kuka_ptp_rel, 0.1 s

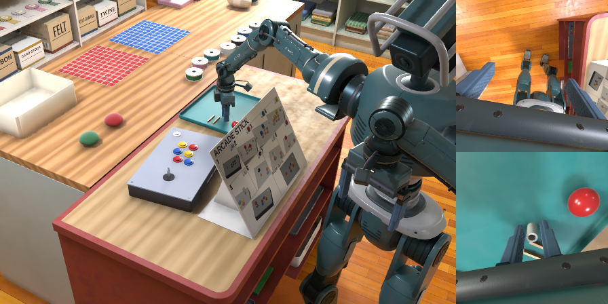R joints 60 106 -136 58 -23 42 -55, -8 -747 19, -1 0 -100, 48 88 -1, 25. L joints 111 38 -74 103 -66 113 -108, 389 149 426, 0 0 -100, 0 -100 0, 110. Torso joints 499. Base. Camera 1089 527 1114, -53 -60 -60, -76 64 2

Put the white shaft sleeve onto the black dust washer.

R: PTP_REL {A1 0.54, A2 -0.08, A3 -0.59, A4 -0.36, A5 0.30, A6 0.26, A7 -0.79}
L: PTP_REL {A1 0.03, A2 -0.12, A3 -0.01, A4 -0.03, A5 0.01, A6 0.00, A7 0.08}
